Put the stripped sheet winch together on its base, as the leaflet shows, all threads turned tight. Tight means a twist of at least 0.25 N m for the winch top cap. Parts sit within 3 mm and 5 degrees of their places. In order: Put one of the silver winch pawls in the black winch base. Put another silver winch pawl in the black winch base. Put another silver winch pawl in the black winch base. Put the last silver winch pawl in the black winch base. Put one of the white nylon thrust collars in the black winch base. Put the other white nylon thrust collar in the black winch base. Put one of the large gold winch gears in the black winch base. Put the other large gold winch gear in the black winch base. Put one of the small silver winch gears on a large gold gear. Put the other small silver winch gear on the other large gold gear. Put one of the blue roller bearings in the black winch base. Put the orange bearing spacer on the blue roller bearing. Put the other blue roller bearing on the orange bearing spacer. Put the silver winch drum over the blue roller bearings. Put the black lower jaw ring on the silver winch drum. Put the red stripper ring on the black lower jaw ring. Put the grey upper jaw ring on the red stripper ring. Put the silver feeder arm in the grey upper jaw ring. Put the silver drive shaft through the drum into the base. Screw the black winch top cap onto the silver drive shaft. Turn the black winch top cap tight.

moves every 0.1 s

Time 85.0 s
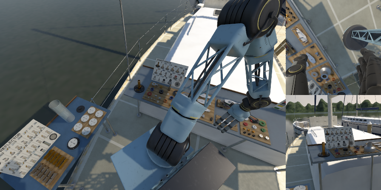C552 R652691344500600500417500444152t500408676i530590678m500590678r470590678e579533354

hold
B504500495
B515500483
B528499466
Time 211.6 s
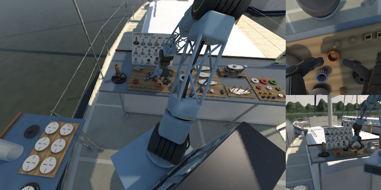C552 R537682428496600502407496535051t500462660i530625657m500536662r470621661e554523355

R499506499
R499512498
R499515499
R499514500
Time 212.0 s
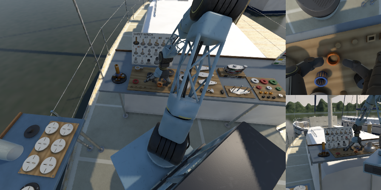C552 R537686427496600502407496535051t500462660i530625657m500536662r470621661e554525358

R500511500
R500507500
R500503500
hold
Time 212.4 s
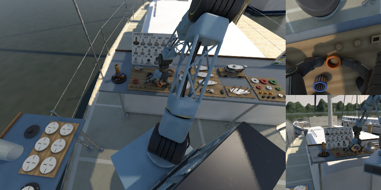C552 R537690427497600502406496535050t500462659i530625657m500536662r470621661e553527360

Rt500500501
hold
R499501500500500500500t500502499m500499498r500504496
Rt500505499m500495498
hold
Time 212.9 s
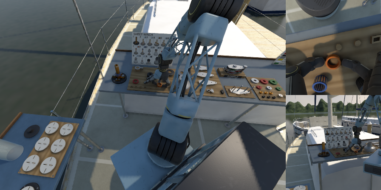C552 R537690427497600502406497535045t500464659i530625657m500533660r470620661e553527360

Rt500504499m500496499
Rm500495499
Rm500495500
Rt500503500m500499500
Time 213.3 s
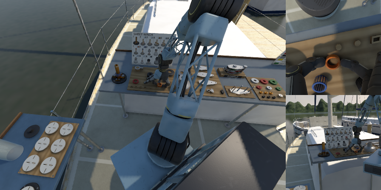C552 R537690427497600502406496535039t500466658i530625657m500529660r470620661e553527360

Rt500505499i500497503m500497499r500503498
Rt500506498i500493506m500495497r500498502
R500499500i500493506r500493505
R500497500i500492506r500492507
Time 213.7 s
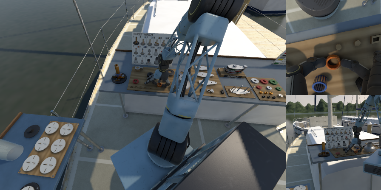C552 R537690427497600502406496535038t500469658i530618663m500530660r470616665e553527360

R500496500t500504499i500492506m500494498r500492506
R500494500i500492506r500492505
R500488500i500492505r500492505
R498480501i500492505r500493504
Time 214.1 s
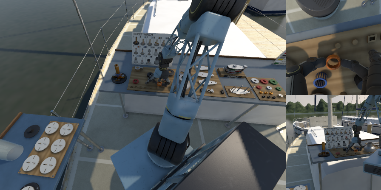C552 R537686427497600502406496535038t500469658i530608670m500530660r470606671e553525358

R493469502i500494504r500493504
R486461504i500493504r500494503
R475457506i500496502r500495502
R465458509r500496502
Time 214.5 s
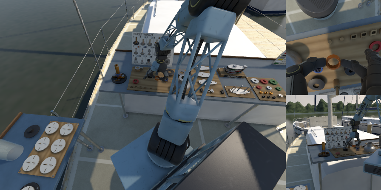C552 R528669430497600502406496535038t500469658i530601674m500530660r470599675e548518349

R457461512i500498501r500496502
R452466513
R449471513i500497501r500497501
R447475514
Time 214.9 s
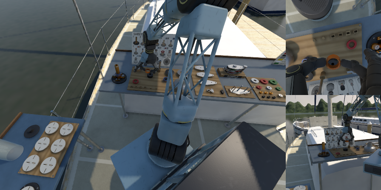C552 R508654435497600502406497535038t500469658i530598675m500530660r470595676e539515346

R446478514
R445481515i500497501e484505512
R444484515e484508516
R443486515
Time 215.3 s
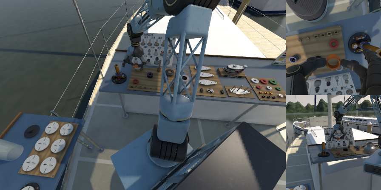C552 R483646442497600501406497535038t500469658i530595676m500530660r470594676e531517351

R442490515
R442493516
R445497515
R449501514
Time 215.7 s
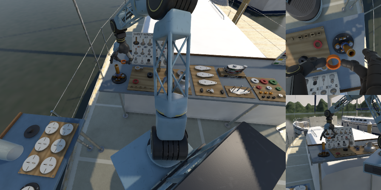C552 R459644448497600501406497535038t500469658i530595676m500530660r470594676e521523360

R456506511
R465510509
R476514506
R486516504
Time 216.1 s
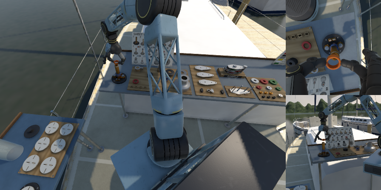C552 R445649451497600501406497535038t500469658i530595676m500530660r470594676e512530368

R494510502
hold
R501500499
hold
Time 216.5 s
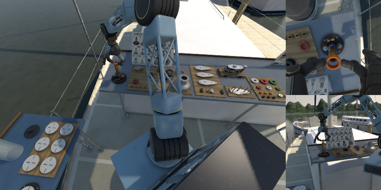C552 R444651452497600502406497535038t500469658i530595676m500530660r470594676e511531369

hold
hold
R500504499
R500509499
R500510500
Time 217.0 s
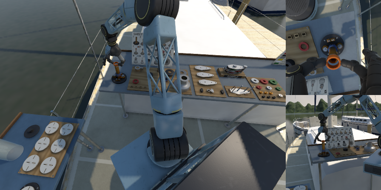C552 R444653452497600502406496535038t500469658i530595676m500530660r470594676e511531369

R500508500
R500508499
R500511499
R500522500
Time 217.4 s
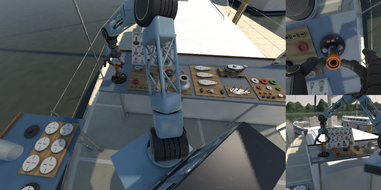C552 R445657452497600502406497535038t500469658i530595676m500530660r470594676e510533371

R500532500e499512513
R500537500
R500535500
R500524500
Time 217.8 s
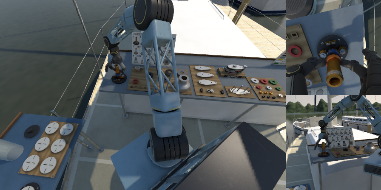C552 R444672452497600501406497535038t500469658i530595676m500530660r470594676e509539377

R500512500
R501504500
hold
hold
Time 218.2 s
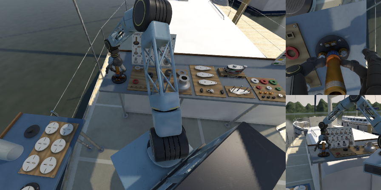C552 R445675452497600502406496535037t500469658i530595676m500530660r470594676e508540378

Rt500503499m500496499
R500499500t500501500m500498500
Rt500499500m500501500
R500497500
R500488500t500499500
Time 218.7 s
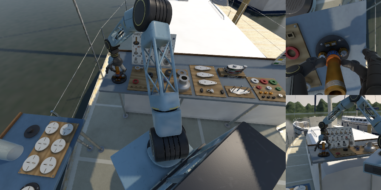C552 R445674452497600502406497535040t500468658i530595676m500531660r470594676e508540378

R500477500t500499500m500501500
R500464500t500496500m500503500
R500455500500501500500t500494502i500510495m500506503r500510495
R501454500i500519489m500504502r500517491
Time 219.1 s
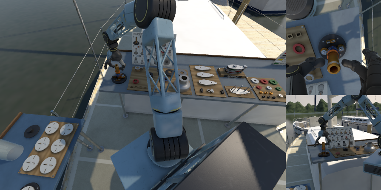C552 R445663452497600502407496535044t500466658i530595676m500533660r470595676e510534372

R503459500t500497502i500520488r500517490
R511469499499498500500i500517488r500516489
R521479498499497500500i500511492r500514490
R536487497500495500500i500508494r500510492e523489489
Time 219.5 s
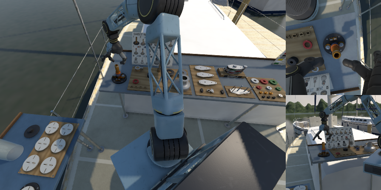C552 R448647451497600502406496534051t500462660i530618662m500536662r470616664e515528366

R548495496500494499500r500506495e529489488
R559502495500492499500e530489487
R562508495499491499500r500505496
R563512495499490499500
